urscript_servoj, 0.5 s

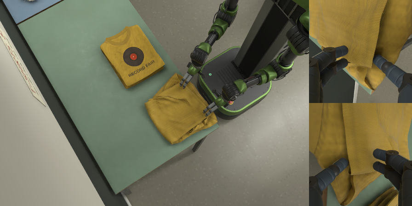R joints -26 0 108 -1 -103 7, 521 -19 838, 67 23 -71, 67 23 71, 40, tips 0 -29 145, 12 28 146, -12 28 147. L joints -4 -10 117 0 -102 5, 502 199 836, 71 1 -70, -70 -2 -71, 40, tips 0 29 146, 12 -28 147, -12 -28 147. Torso joints 610. Base. Camera 1030 483 2715, -15 -25 -96, -84 54 -1
servoj([-0.4563, 0.0014, 1.8810, -0.0113, -1.7930, 0.1181]) # right
rq_move(174) # right
set_thumb([0.000, -0.029, 0.145]) # right
set_index([0.012, 0.028, 0.146]) # right
set_middle([-0.012, 0.028, 0.147]) # right
servoj([-0.0757, -0.1676, 2.0484, -0.0075, -1.7871, 0.0947]) # left
rq_move(174) # left
set_thumb([0.000, 0.029, 0.146]) # left
set_index([0.012, -0.028, 0.147]) # left
set_middle([-0.012, -0.028, 0.147]) # left
set_torso([0.610])
set_base([0.000, 0.000, 0.0000])

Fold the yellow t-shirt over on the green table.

servoj([-0.4487, 0.0226, 1.8584, -0.0104, -1.7946, 0.1119]) # right
set_thumb([0.000, -0.028, 0.145]) # right
set_index([0.012, 0.029, 0.146]) # right
servoj([-0.0744, -0.1453, 2.0298, -0.0071, -1.7945, 0.0941]) # left
set_thumb([0.000, 0.030, 0.145]) # left
